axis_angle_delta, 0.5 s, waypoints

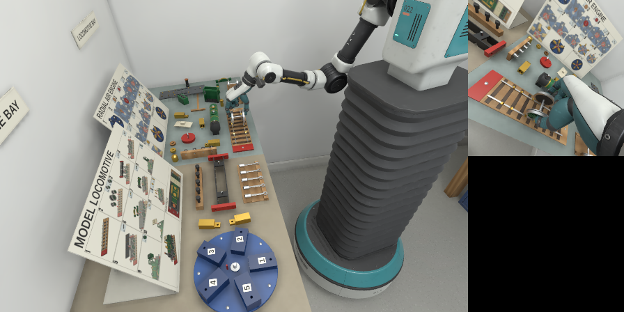R 489 -317 929, 0 0 -100, 98 -18 0, 32, tips 15 14 125, 14 77 125, 6 45 63, -10 43 56, -22 42 51. Base. Camera 734 599 1553, -17 -72 -67, -95 29 -8

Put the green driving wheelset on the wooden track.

position: 0.0 0.0 -0.5; rotation: 0.15 0.04 0.99 0.5; gripper: 1.7; thumb: 0.0 2.3 -0.4; index: 0.3 -2.2 -0.5; middle: 0.0 0.0 0.0; ring: 0.0 0.0 0.0; little: 0.0 0.0 0.0
base: 0.0 0.0 0.0
